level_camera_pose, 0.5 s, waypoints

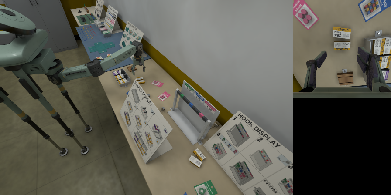R -82 763 1033, 0 100 0, -94 0 -34, 87. Base. Camera 847, -1 73 68, 100 2 0
R479691508500600500406500466087 B500500500

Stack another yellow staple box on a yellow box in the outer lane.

R480706508501600500406501467087
